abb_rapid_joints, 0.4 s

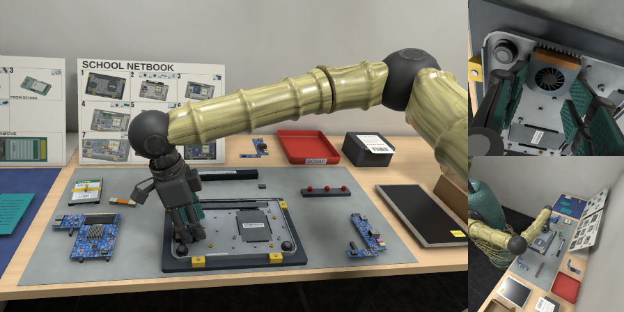R joints 101 18 75 105 -81 -94 8, 635 47 45, -6 -30 -95, 97 -24 1, 49. Torso joints 542. Camera 135 186 540, 78 -35 -52, -36 -93 8
MoveAbsJ [100.6,17.6,75.3,104.5,-81.0,-94.5,8.3], vmax, fine, tool0;
g_MoveTo 48.9;
Set_torso [542.2];

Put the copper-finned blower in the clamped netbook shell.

MoveAbsJ [100.4,17.9,75.4,104.5,-80.8,-94.1,7.9], vmax, fine, tool0;
g_MoveTo 59.1;
